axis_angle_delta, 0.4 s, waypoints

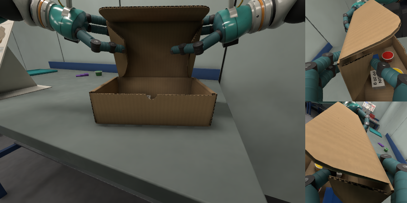R 544 -33 172, 22 93 -29, 88 -6 47, 47, tips 0 -34 145, 12 31 146, -12 30 146. L 545 107 175, 21 -92 -32, -88 -4 -47, 46, tips 0 35 145, 12 -29 146, -12 -27 146. Base. Head 4 22. Camera 197 6 154, 92 6 -38, 6 -100 0

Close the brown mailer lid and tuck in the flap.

right position: -0.4 -0.7 -0.1; gripper: 6.1; thumb: 0.0 -0.5 0.0; index: 0.0 0.8 0.0; middle: 0.0 0.9 0.0
left position: -0.4 0.3 -0.2; gripper: 7.6; thumb: 0.0 1.9 -0.2; index: 0.0 -1.1 0.0; middle: 0.0 -1.3 0.0
base: 0.0 0.1 0.0
head: -0.1 -0.1
